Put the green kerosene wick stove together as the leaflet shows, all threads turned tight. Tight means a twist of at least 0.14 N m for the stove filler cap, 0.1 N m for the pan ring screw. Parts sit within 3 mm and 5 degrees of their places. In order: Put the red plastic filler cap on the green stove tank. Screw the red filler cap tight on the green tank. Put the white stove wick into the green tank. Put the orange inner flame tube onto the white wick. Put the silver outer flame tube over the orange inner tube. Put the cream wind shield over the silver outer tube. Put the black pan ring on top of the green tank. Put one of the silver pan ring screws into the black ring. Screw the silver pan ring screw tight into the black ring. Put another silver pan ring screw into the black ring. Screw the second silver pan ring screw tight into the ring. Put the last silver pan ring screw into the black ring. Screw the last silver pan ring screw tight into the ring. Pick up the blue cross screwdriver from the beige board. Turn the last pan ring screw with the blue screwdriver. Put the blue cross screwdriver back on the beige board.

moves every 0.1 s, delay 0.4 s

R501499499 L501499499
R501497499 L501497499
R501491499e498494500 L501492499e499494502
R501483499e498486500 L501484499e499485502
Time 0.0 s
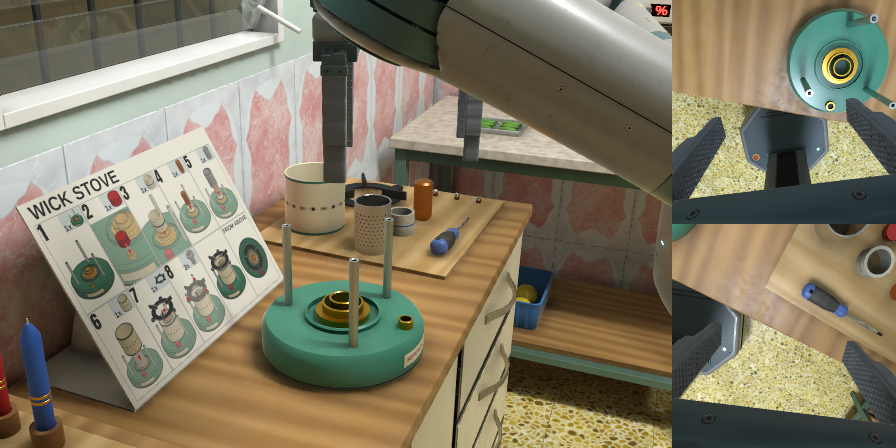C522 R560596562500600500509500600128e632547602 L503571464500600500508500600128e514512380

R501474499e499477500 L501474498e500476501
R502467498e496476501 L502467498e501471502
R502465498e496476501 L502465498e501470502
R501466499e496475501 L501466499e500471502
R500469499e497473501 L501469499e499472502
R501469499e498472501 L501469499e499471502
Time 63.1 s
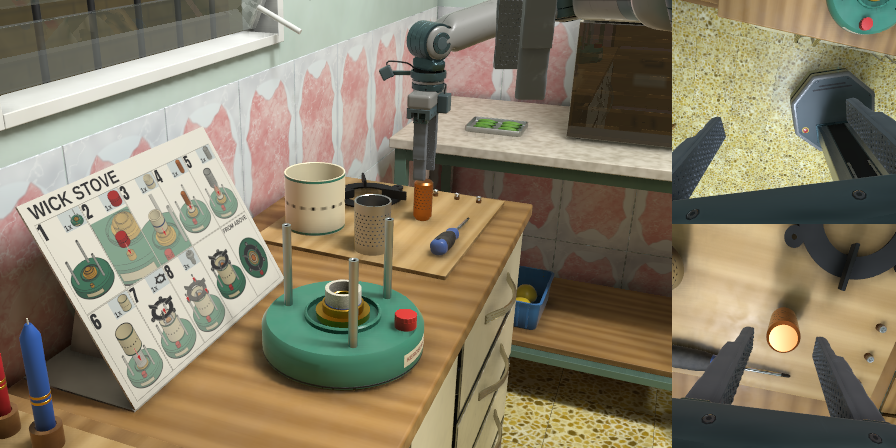C522 R550628619500600500538500593063e626542653 L545540427500600500507500600128e573496350

hold
R501506499
hold
hold
hold
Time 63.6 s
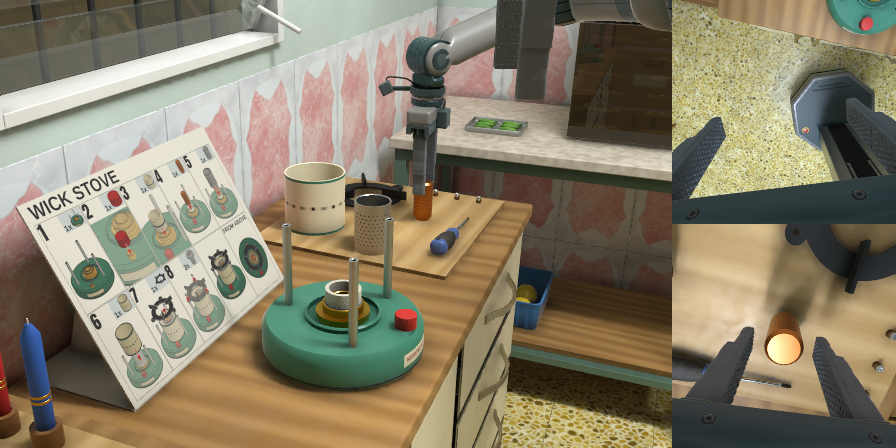C522 R550637619500600500538500593063e624544653 L545540427500600500507500600128e573495350

R501499500500500500493
hold
R501499500500500500493
hold
R501499499500500500493
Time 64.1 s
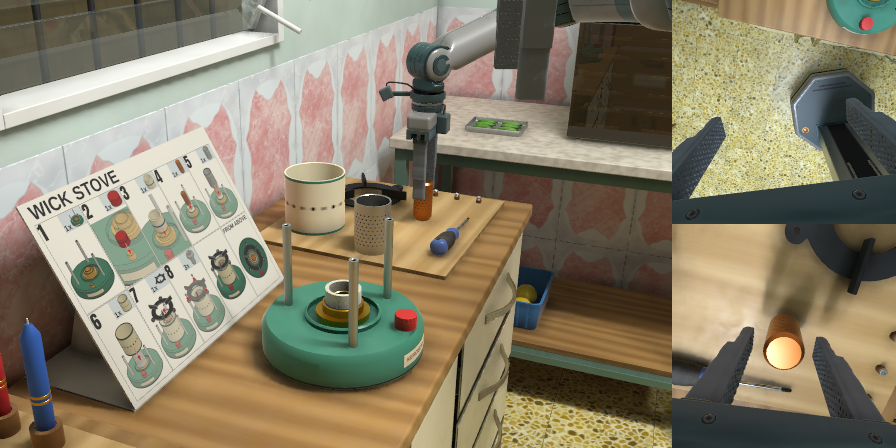C522 R550638619500600500538500593056e624544653 L545540427500600500507500600128e573495350

hold
R501499499500500500493
hold
R501499499501500500493
hold
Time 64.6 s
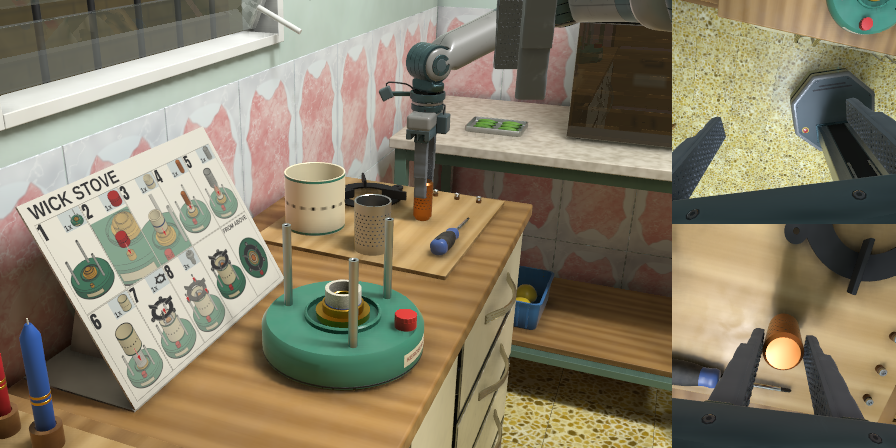C522 R550638619500600499538500593042e624544653 L545540427500600500507500600128e573495350

R501498499500500501493
R501493499
R501487500
R501481500500500500500
R501480500
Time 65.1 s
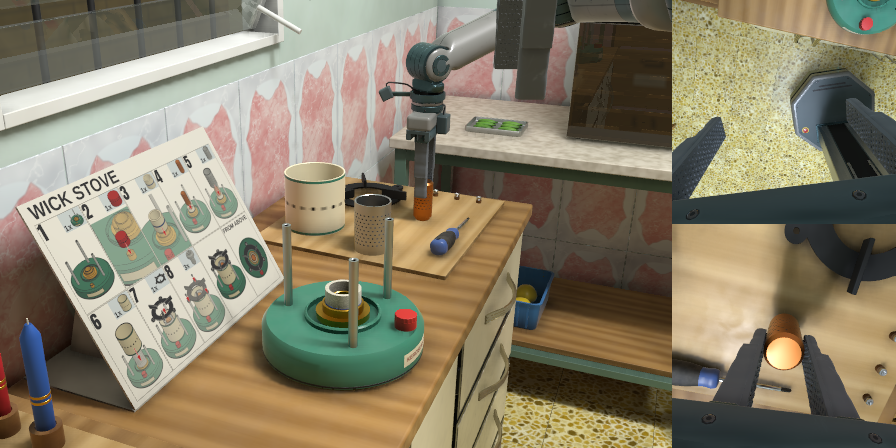C522 R550638619500600500538500593038e623544653 L545540427500600500507500600128e573495350

R501484499
hold
R501495499
hold
hold
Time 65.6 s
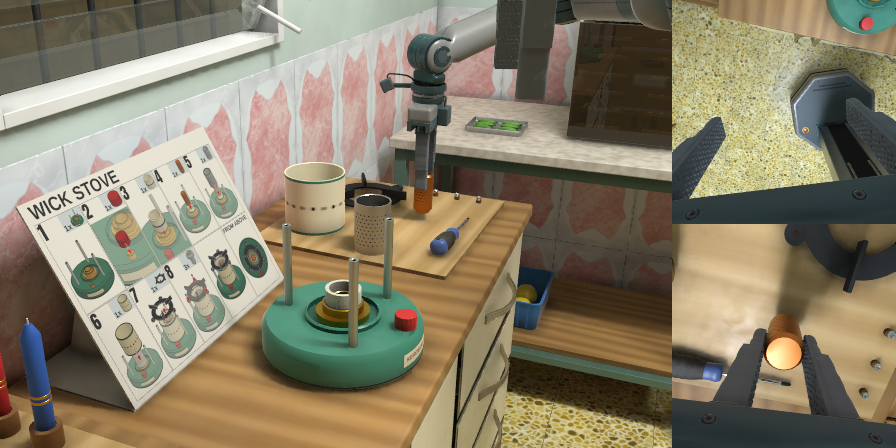C522 R550633619500600500538500593038e625542653 L545540427500600500507500600128e573495350

hold
R501491499
R501481499
R500463497
R498448491
R492445474
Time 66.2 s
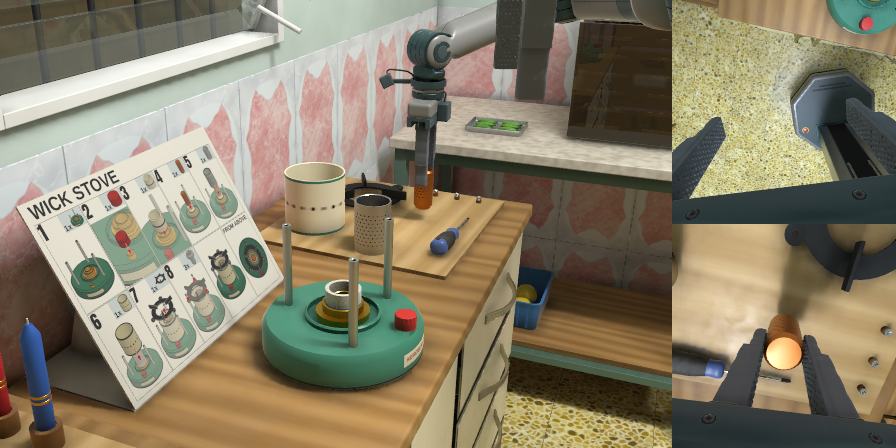C522 R550631619500600500538500593038e625542653 L545540427500600500507500600128e573495350

R486451454
R481461438e449500486
R477469429
R476473426
R476474424
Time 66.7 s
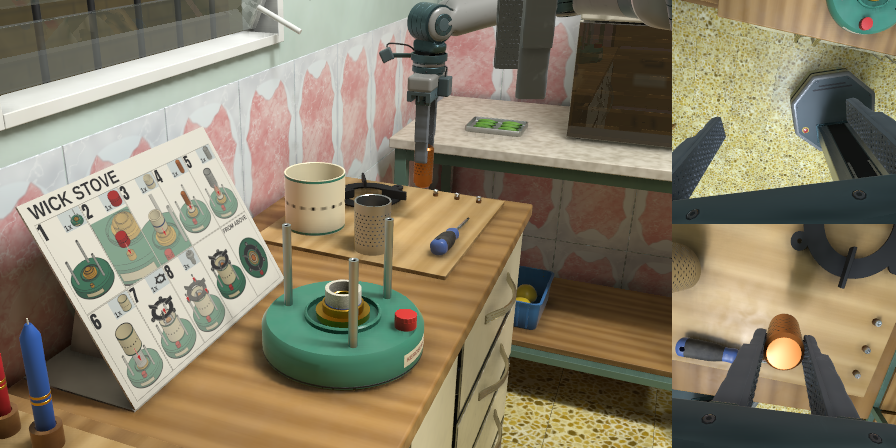C522 R547614611499600500538500593038e623539653 L545540427500600500507500600128e573495350

R476474424
R476474424
R476475424e432496459
R476475424
R476475424
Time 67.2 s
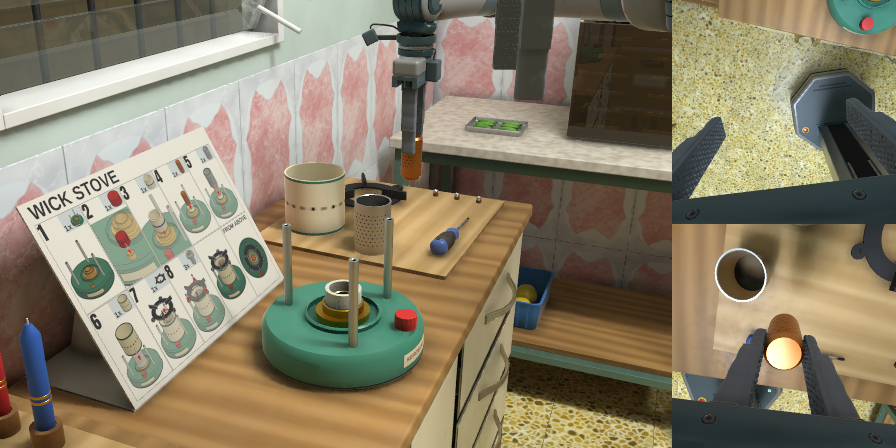C522 R538604586500600500538500593038e599540645 L545540427500600500507500600128e573495350

R476475424
R476475424
R476475424
R476475424
R476475424e453485433
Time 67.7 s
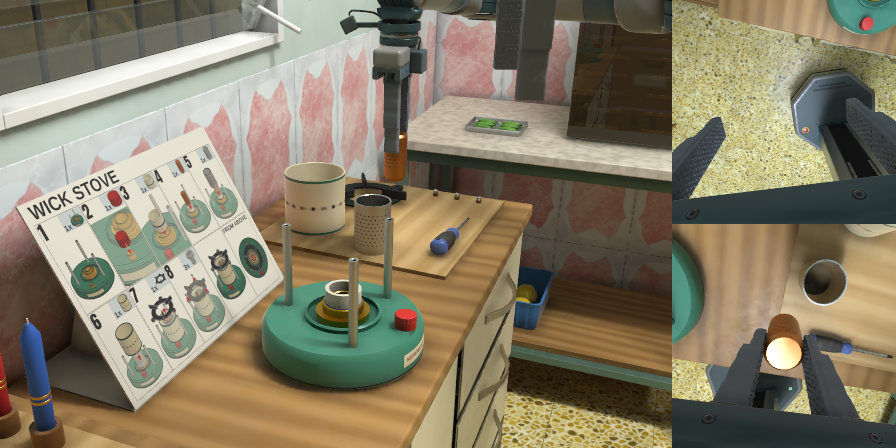C522 R528595558500600500538500593038e573538628 L545540427500600500507500600128e573496350

R476475424e457483431
R476475425e462481429
R477475425e467482429
R477478426e472473428
R479493432e478478434
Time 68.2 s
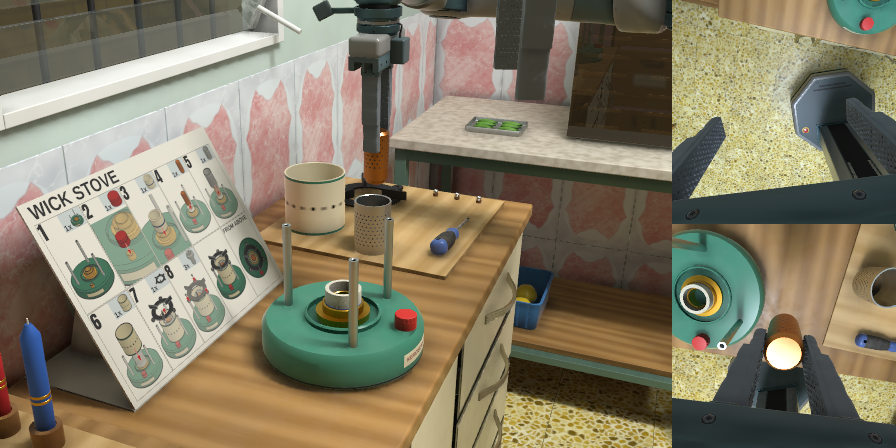C522 R517586529501600500538499593038e553533604 L544540427500600500507500600128e573495350

R482513442e484493445
R488539462e490516465
R493559480e495532482
R498572494
R500574501
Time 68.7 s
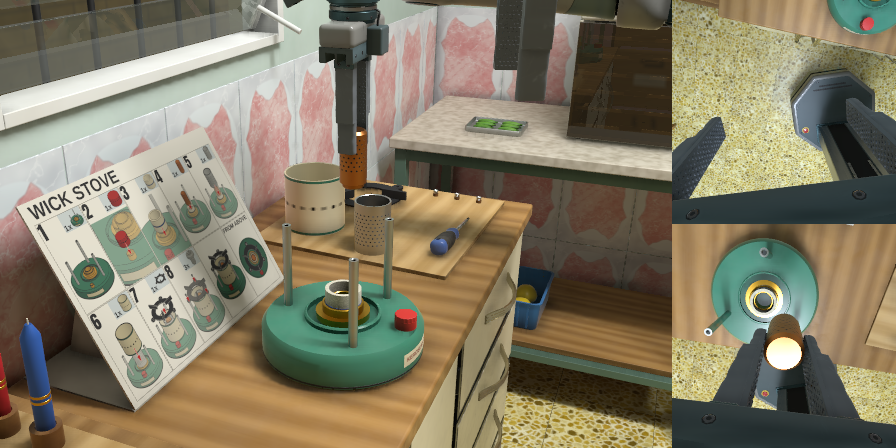C522 R508581501501600501538499593038e542525578 L545540426500600500507500600128e573495350

R502561502
R502544502
R502525500
R502512501
R501504501
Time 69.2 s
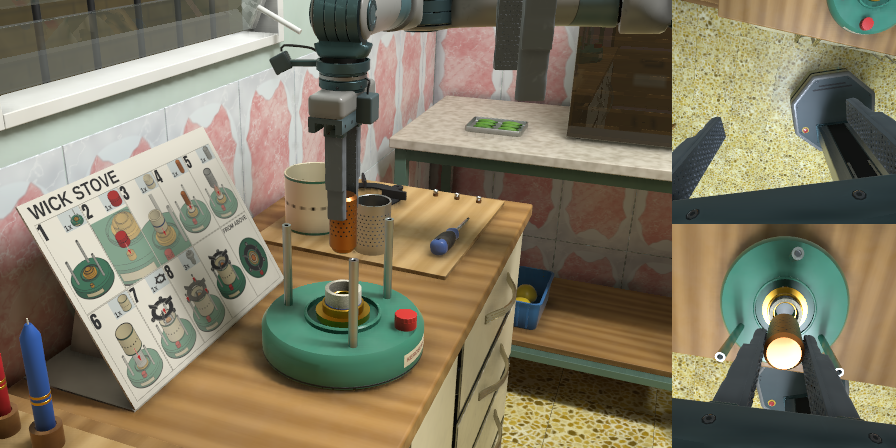C522 R505605496500600500538500593038e541539574 L544540427500600500507500600128e573495350

hold
hold
hold
hold
hold
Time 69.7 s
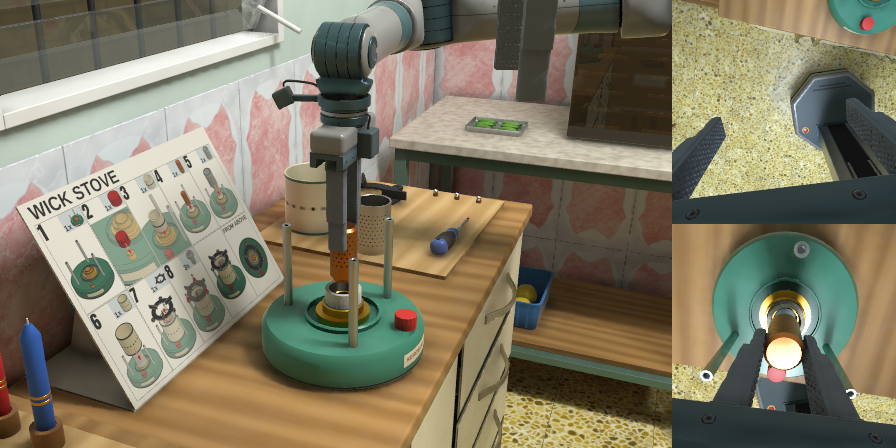C522 R506612496500600500538500593038e541543574 L545540427500600500507500600128e573495350

R502499502
R502499503
hold
R502499502
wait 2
R501502501
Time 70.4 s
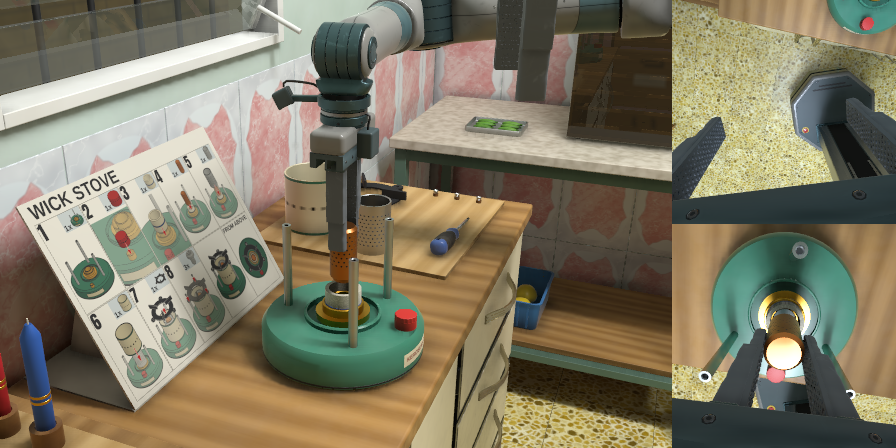C522 R506612496500600500538500593038e541543574 L545540427500600500507500600128e573495350

R501506501
R501513501
R501517500
R502518500
R502517501
R501514501
R501511501
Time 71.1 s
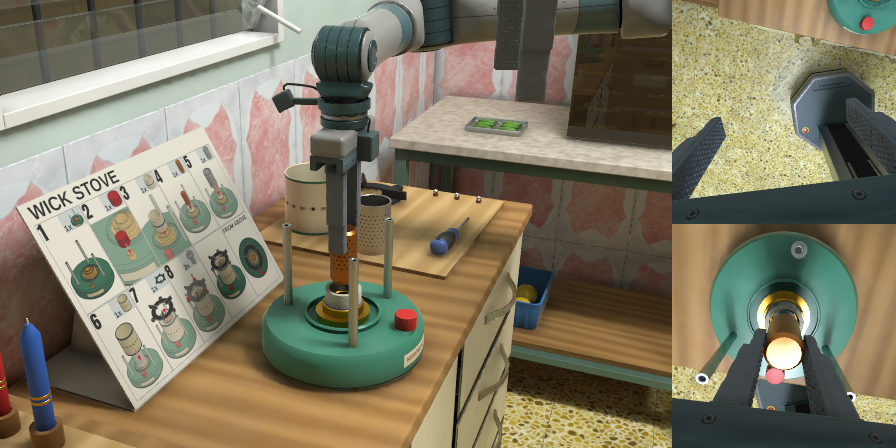C522 R506615496500600500538500593038e542545574 L545540427500600500507500600128e573495350

R501507501
hold
hold
hold
hold
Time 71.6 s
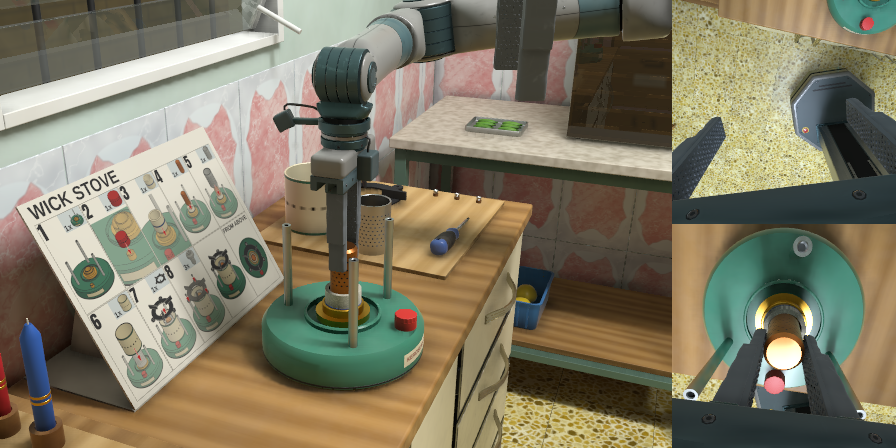C522 R506620496500600500538500593038e542548574 L545540427500600500507500600128e573495350

R501500501500500500515
hold
hold
hold
hold
hold
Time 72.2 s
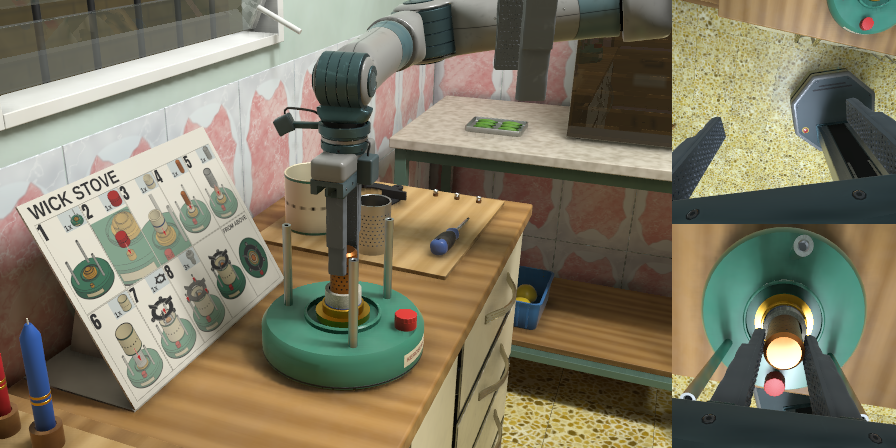C522 R506621496500600500538500593053e542549573 L545540427500600500507500600128e573495350

R501491501e499493500
R501480501e498486500
R501461501e497476501
R502444503e497469502
R503434511e499465509
R506436523500500500540e503464521
R509457544
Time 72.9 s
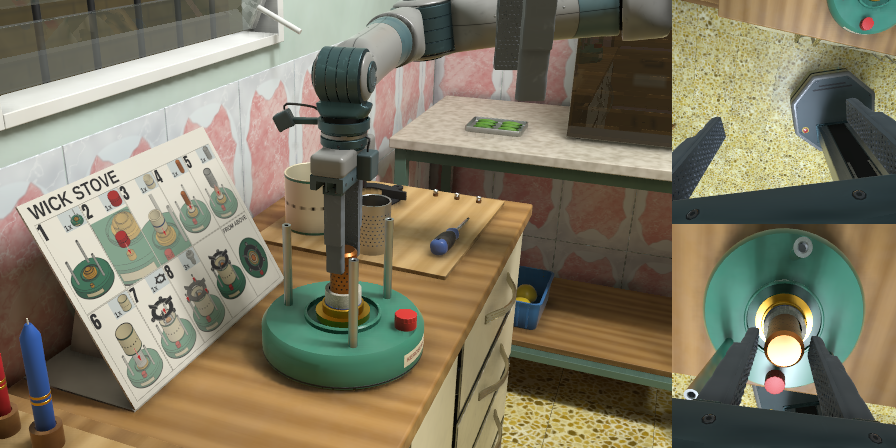C522 R506615496500600500538500593053e542545574 L545540427500600500507500600128e573495350

R511481563
R513501576
R515511582
R516514583
R516514583e539507567
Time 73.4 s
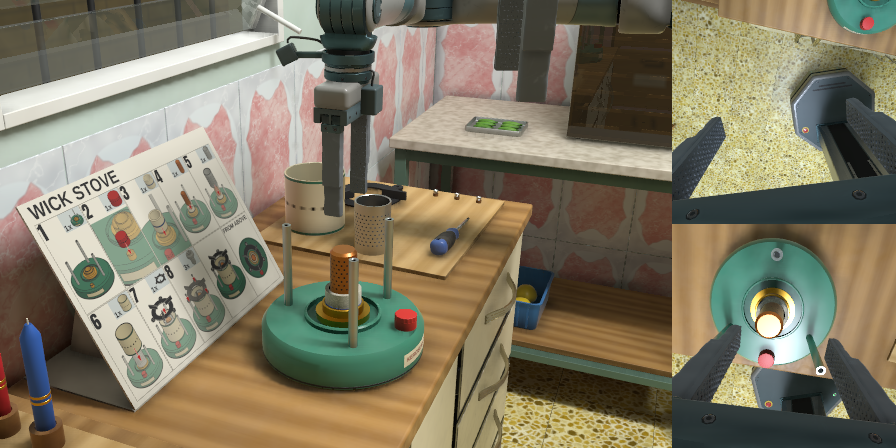C522 R508597506499600500538500593093e544534584 L545540426500600500507500600128e573496350

R515514582e542504564
R515515583
R515516583
R515516583
R515516583
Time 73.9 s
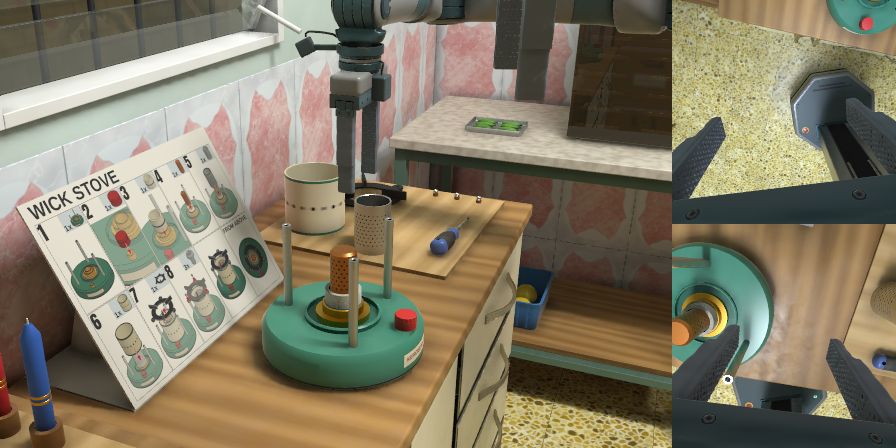C522 R514602540499600499538501593093e558537611 L545540427500600500507500600128e573495350

R515518580
R513530567
R510541550e531514522
R507544530e516514510
R504538515
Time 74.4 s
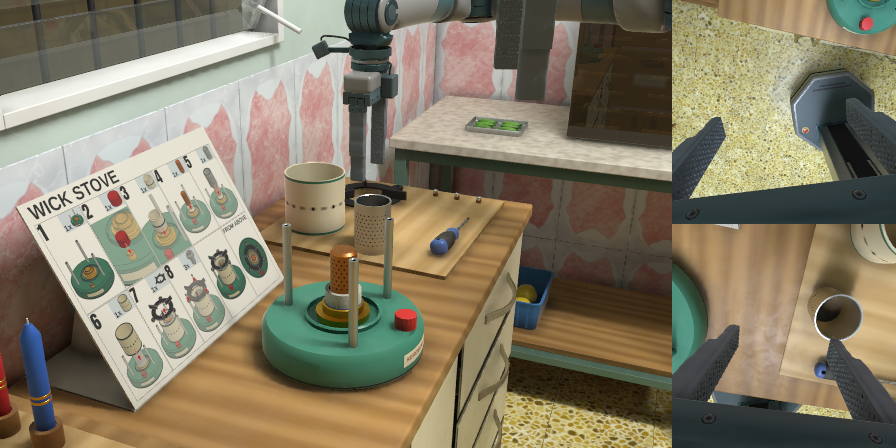C522 R519608569500600499538501593093e577540631 L545540427500600500507500600128e573495350

R502524505
hold
R501503500
hold
R501499500
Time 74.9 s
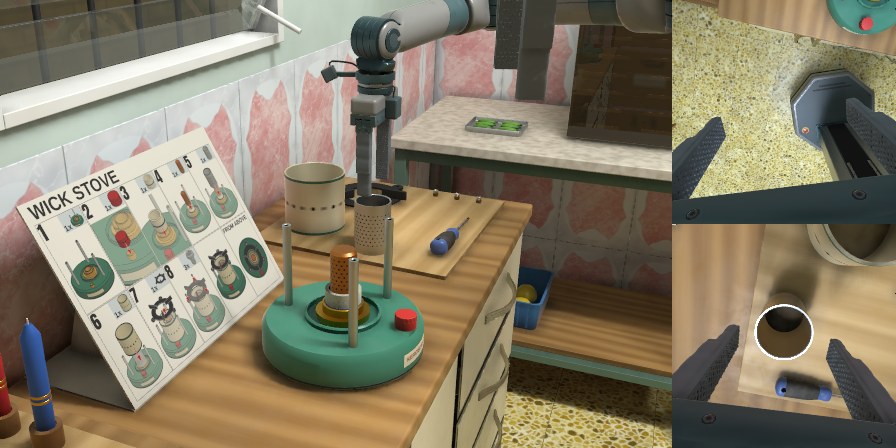C522 R521623582500600500538500593093e586544637 L545540427500600500507500600128e573495350

hold
hold
hold
R501499499
R500499498
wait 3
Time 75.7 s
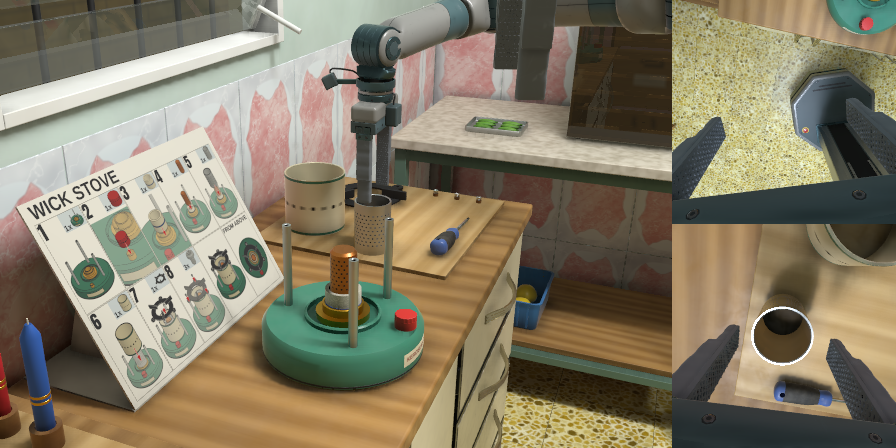C522 R521624582500600500538500593093e586545637 L545540427500600500507500600128e573495350

R501499500
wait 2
R502504500
R502510500
R502519500
R501525500
R501526500
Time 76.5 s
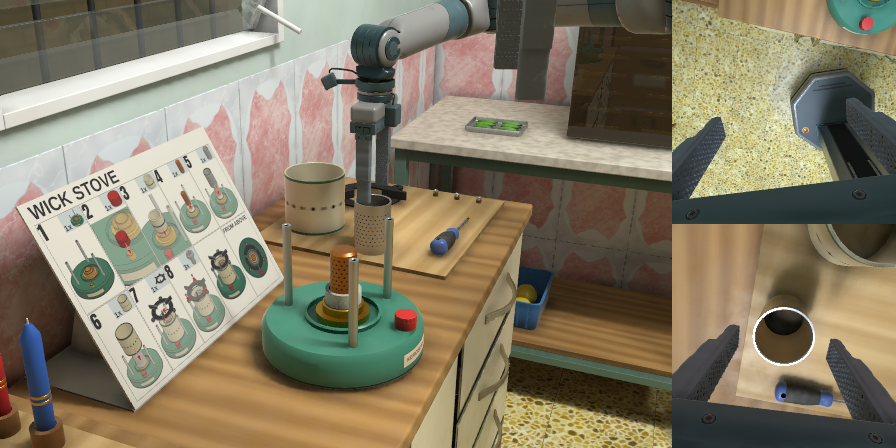C522 R521625582500600500538500593093e586545637 L545540427500600500507500600128e573495350

R501522500
hold
R502507500
hold
R501500500
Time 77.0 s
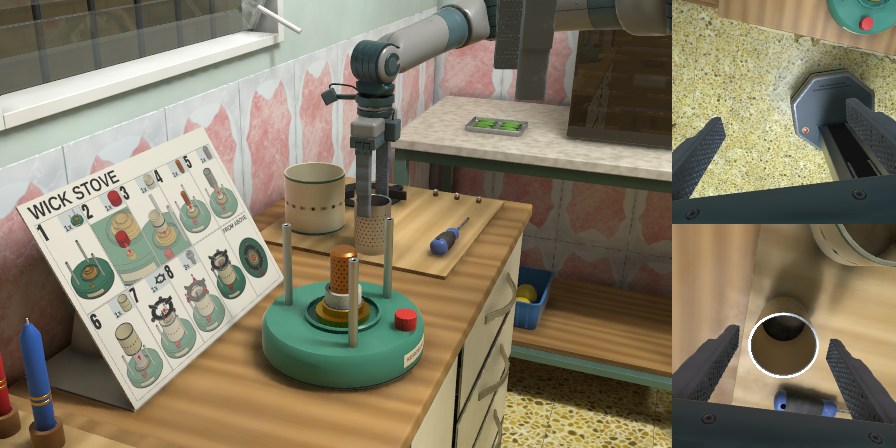C522 R521633582500600500538500593093e585549636 L545540427500600500507500600128e573495350

hold
hold
R501499500500500500493
hold
R501499500500500500493
hold
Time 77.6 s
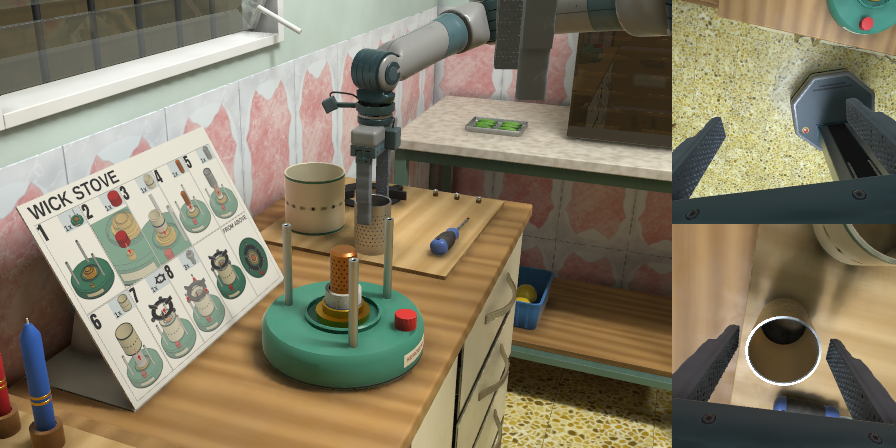C522 R521635582500600500538500593093e585550636 L545540427500600500507500600128e573495350

R501499500500500500493
hold
R501499499500500500493
hold
R501499499500500500493
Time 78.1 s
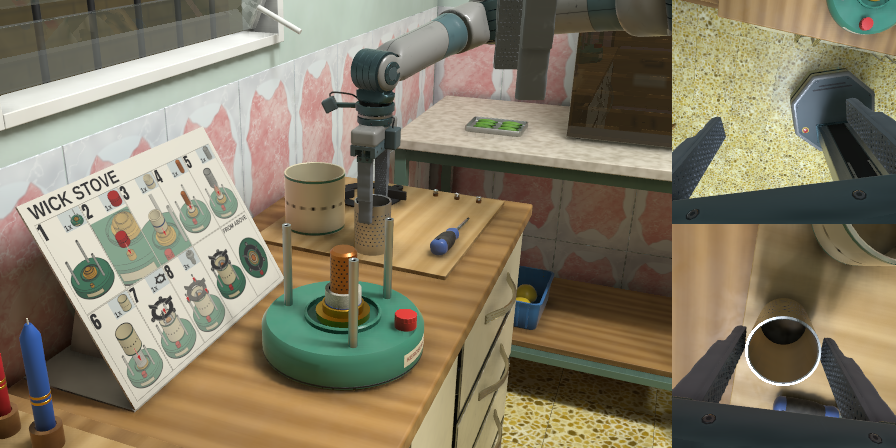C522 R521635582500600500538500593071e585550636 L545540427500600500507500600128e573495350

hold
R501496500
R501490500
R501484500
R501480500
R501481500
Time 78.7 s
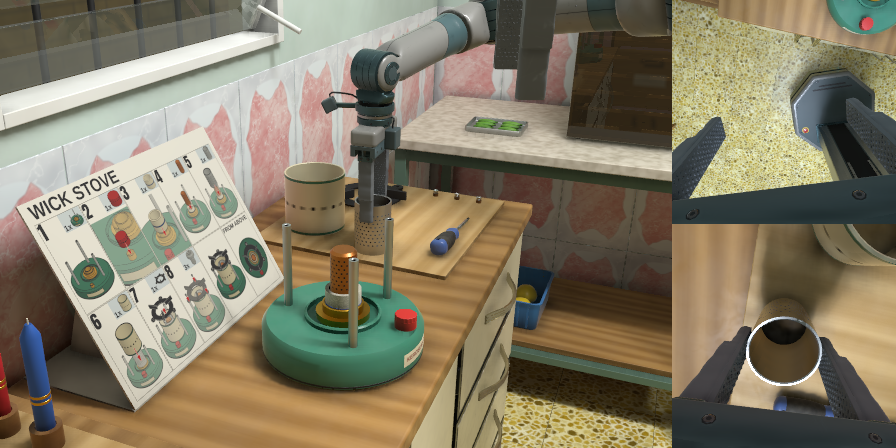C522 R521635582500600500538500593068e585550636 L545540427500600500507500600128e573495350

hold
hold
hold
hold
hold
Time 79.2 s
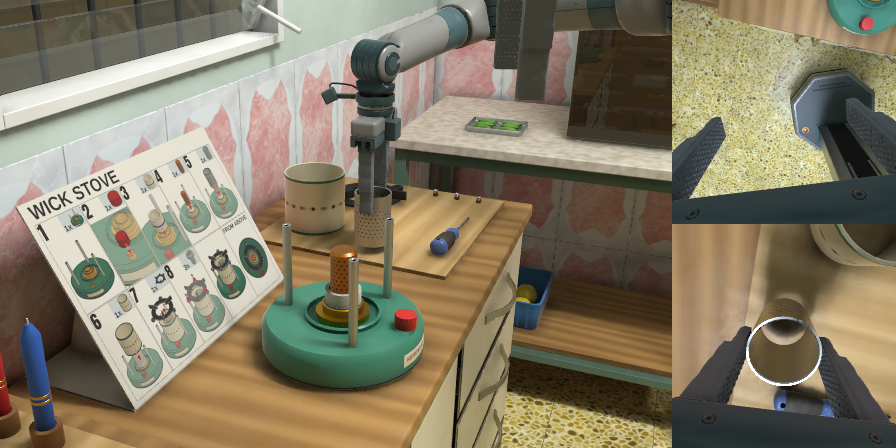C522 R521629582500600500538500593068e586547636 L545540427500600500507500600128e573495350

R501491500
R501481498
R500465491
R498453480e486479493
R495449463
R492451448
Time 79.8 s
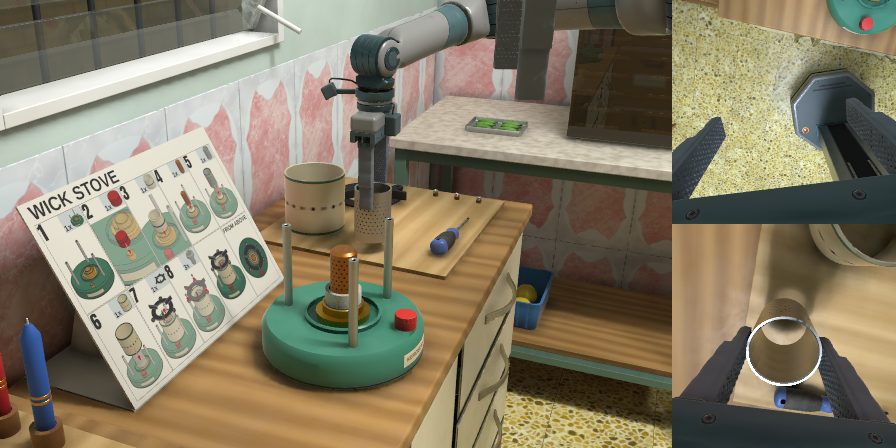C522 R521628582500600500538500593068e586547636 L545540427500600500507500600128e573495350

R491455437
R490457431
R490458430
R490458429e455482452
R490458430e456479448
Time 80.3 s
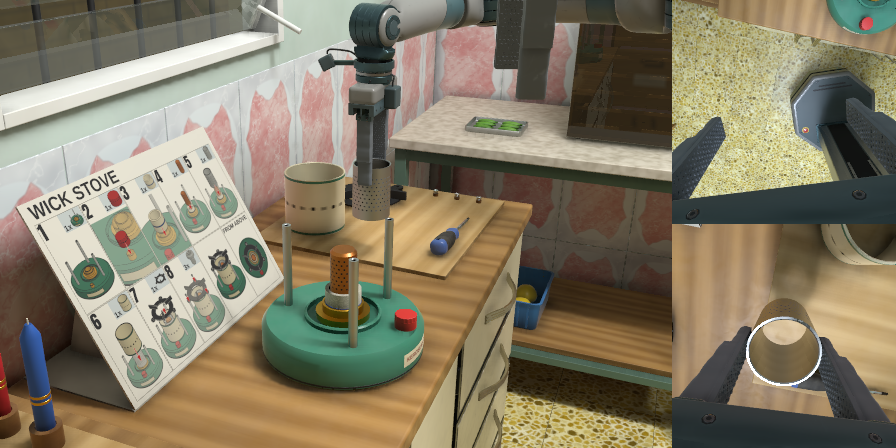C522 R519610568500600500538500593068e577540631 L545540427500600500507500600128e573496350

R491458430e460477447
R490459429e461478443
R490459430e464476440
R490458429
R491459430
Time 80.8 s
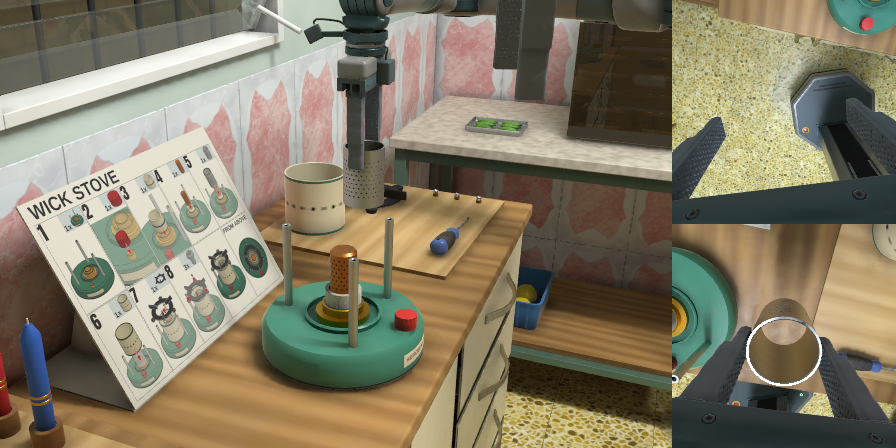C522 R514594542500600500538500593068e559532613 L545540427500600500507500600128e573495350

R491458430
R491462432
R492484440
R493510450
R496537468
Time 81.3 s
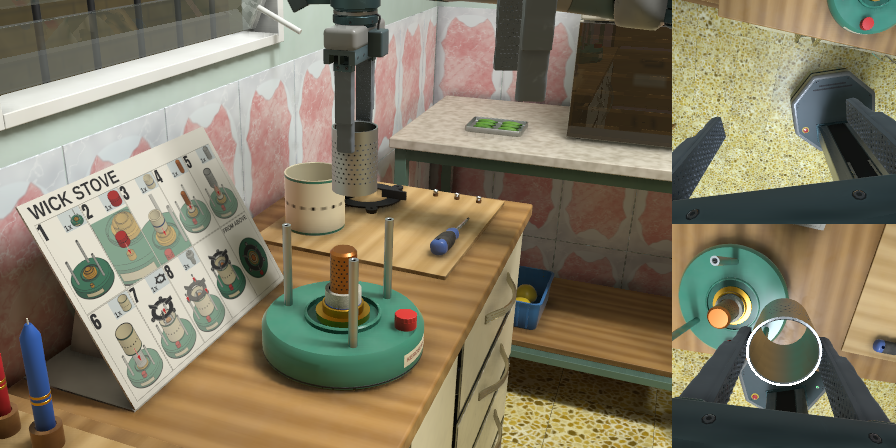C522 R509578515501600500538500593068e546523590 L545540427500600500507500600128e573496350

R498553484e494531486
R500551495e498529498
R501541500e499521500
R502524501e500513501
Re500507500
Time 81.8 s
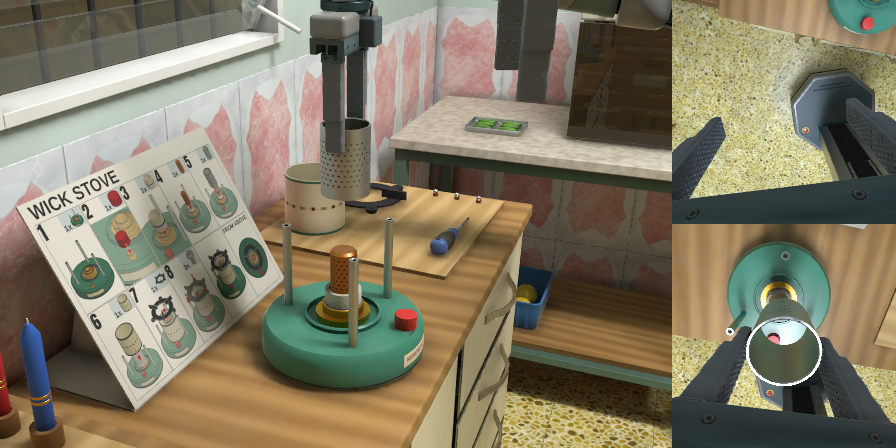C522 R506582496501600501538499593068e541525573 L545540426500600500507500600128e573495350

hold
hold
hold
hold
hold
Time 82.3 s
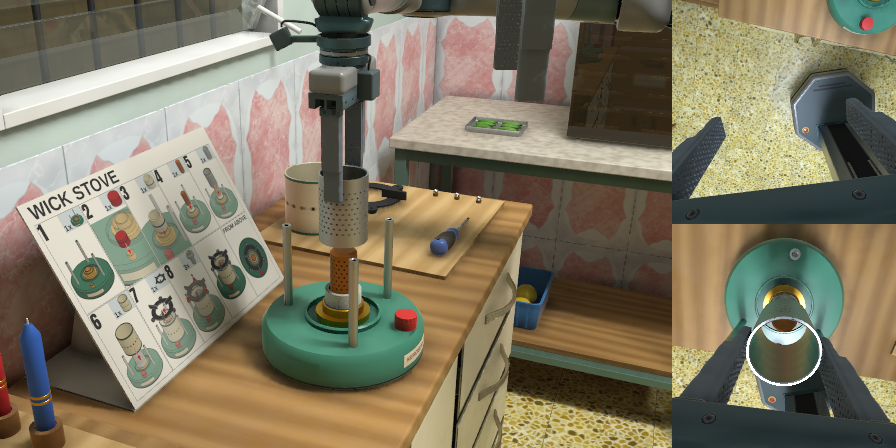C522 R506593496500600500538500593068e541530574 L545540427500600500507500600128e573495350

hold
R502499502
hold
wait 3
R501504501
R501510501
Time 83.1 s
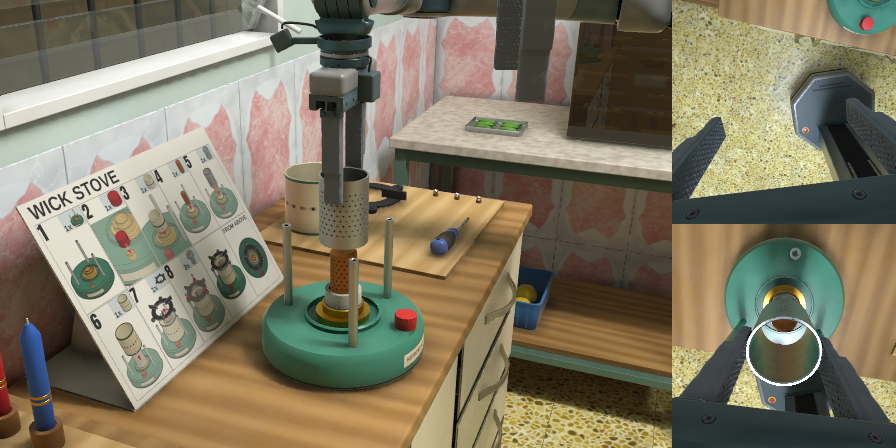C522 R506593496500600500538500593068e541530574 L545540427500600500507500600128e573495350

R501522501
R501533501
R501543502
R501547501
R502545501
R502539501
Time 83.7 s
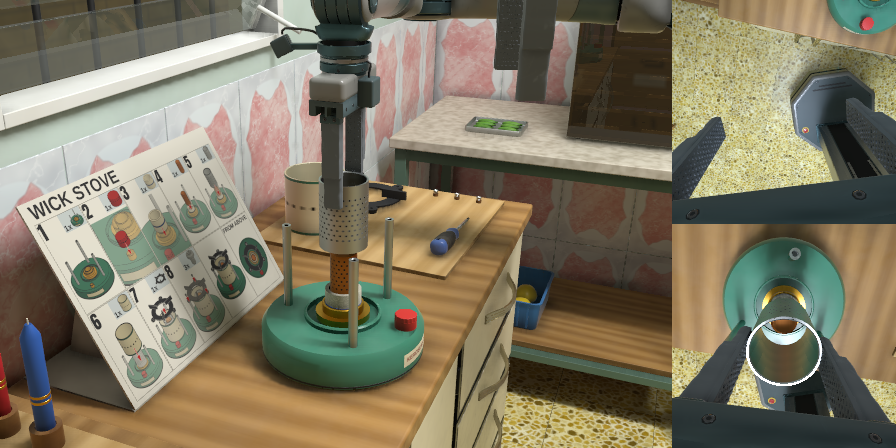C522 R506597496500600500538500593068e541534574 L545540427500600500507500600128e573495350

R502531501
R502524501
R501518501
R501514501
R501509501
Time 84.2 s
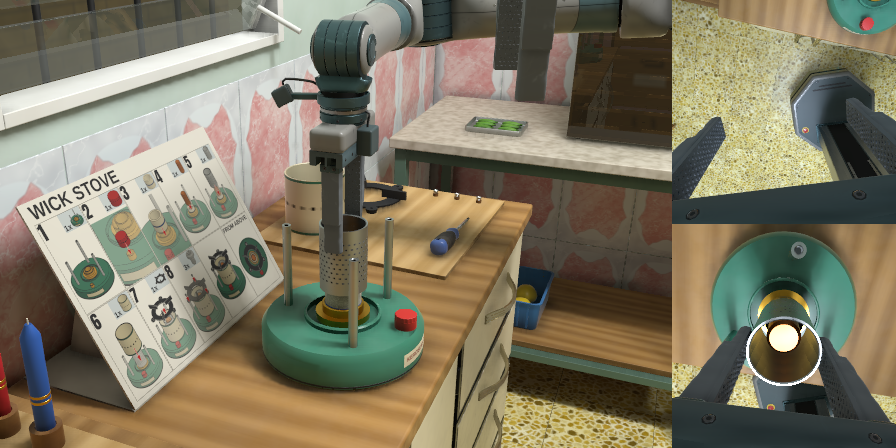C522 R506615496501600500538500593068e541544574 L545540427500600500507500600128e573495350

hold
hold
hold
R501500501500500500515
hold
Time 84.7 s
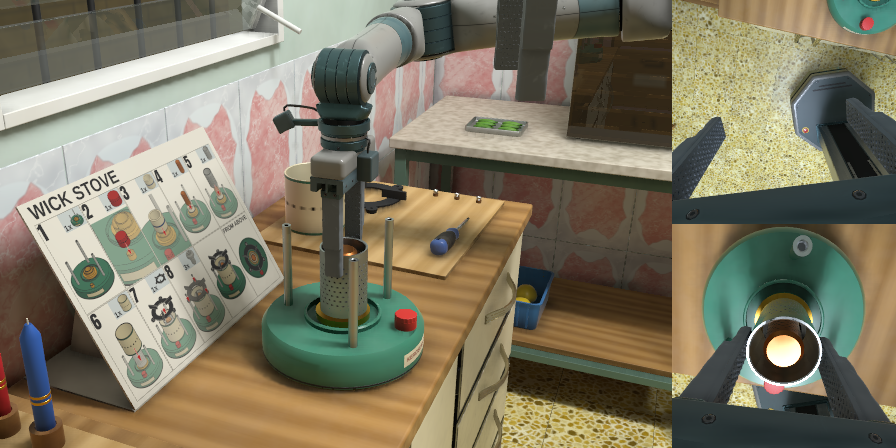C522 R506621496500600500538500593068e542547574 L545540427500600500507500600128e573495350

hold
hold
hold
hold
R501491501e499493499
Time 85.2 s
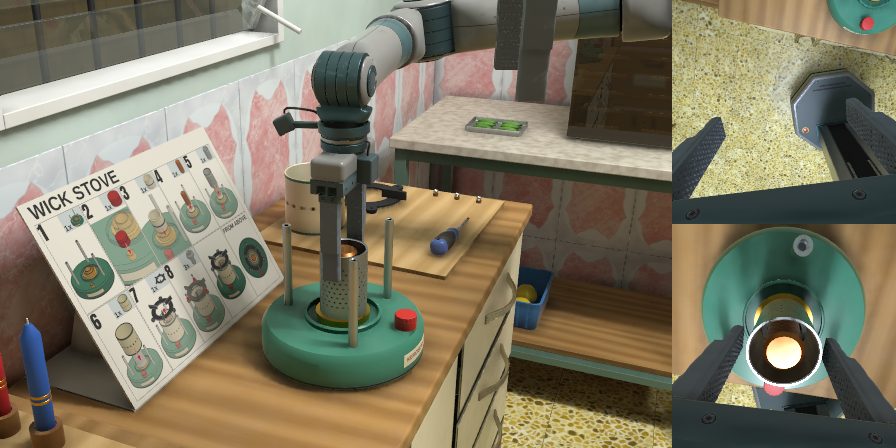C522 R506621496500600500538500593083e542547573 L545540427500600500507500600128e573495350

R501481501e498486499
R501462501
R501446503
R500439514
R499442529500500500540
R496461549500500500540
R494481566500500500530e516489551
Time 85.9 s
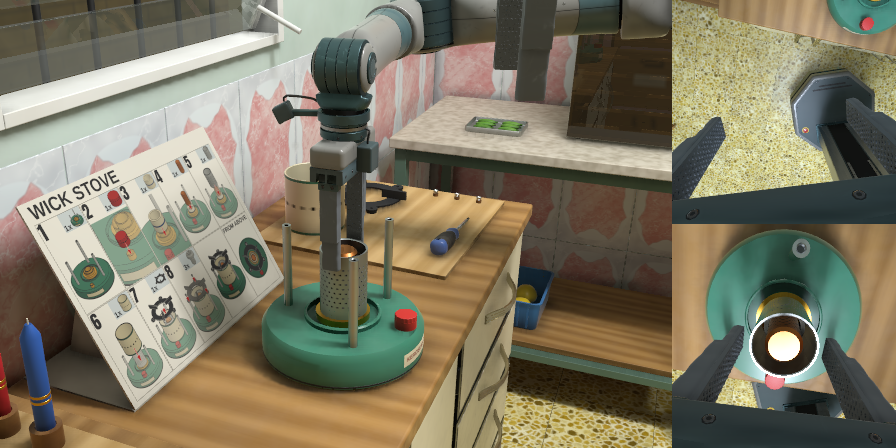C522 R506610497500600500538500593083e541542574 L545540427500600500507500600128e573495350

R493498577e521499557
R493506582e524502558
R493508583e527503557
R493509583
R492508583
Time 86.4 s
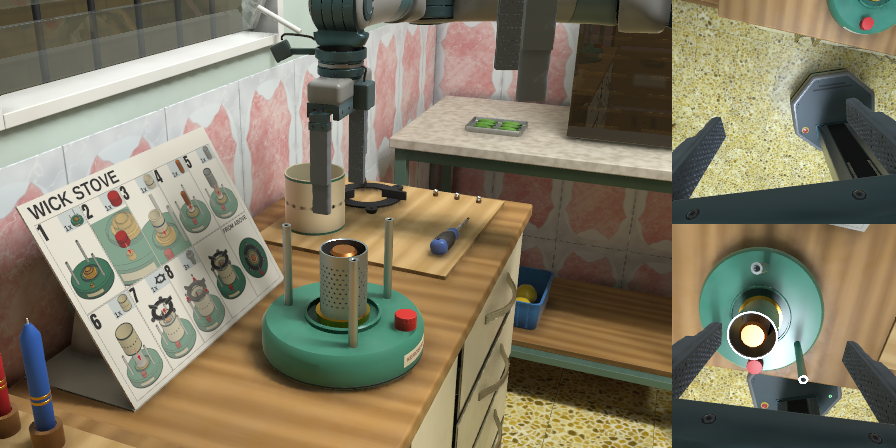C522 R504598514500600500538500593128e545534589 L545540427500600500507500600128e573495350

R492508583
R492509583
R492509583
R492509583e530502536
R492509583e527501531
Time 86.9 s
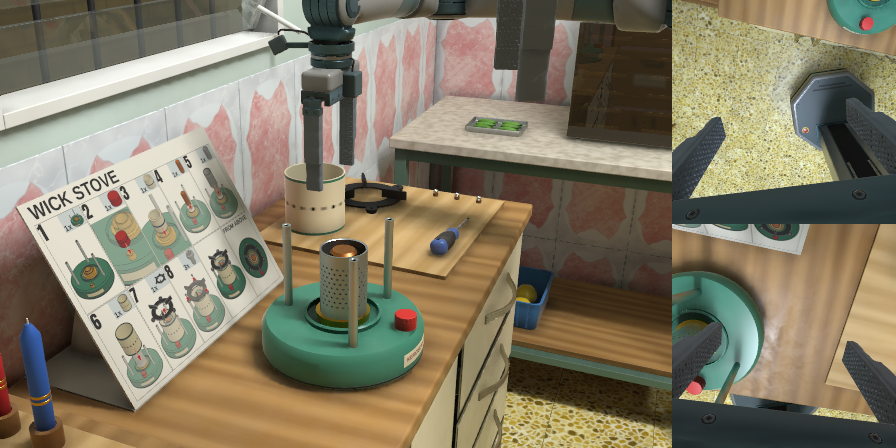C522 R501602545500600500538500593128e557535610 L545540427500600500507500600128e573495350

R492508583e525500527
R492508583e524503524
R492508583e521503520
R492511582e519504517
R493519573
